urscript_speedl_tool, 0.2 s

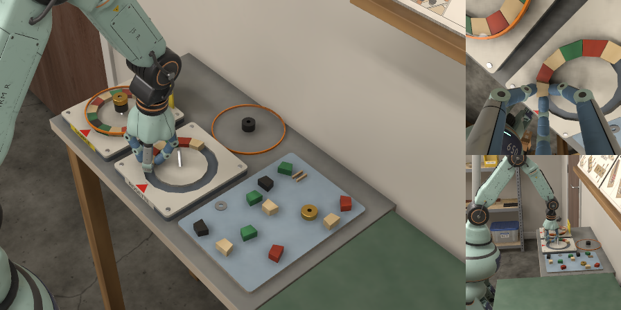R -172 966 987, -12 99 3, 83 12 -54, 16, tips 0 -19 146, 15 9 145, -9 6 143. Base. Camera 1002, 0 69 72, 100 1 0

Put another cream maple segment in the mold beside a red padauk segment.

speedl(in_tool([-0.005, -0.006, 0.007, -0.30, 0.15, 0.00]), a=5)
rq_move(253)
set_thumb([0.000, -0.009, 0.003])
set_index([0.010, 0.012, 0.003])
set_middle([0.000, 0.000, 0.000])
set_base([0.000, 0.000, 0.00])
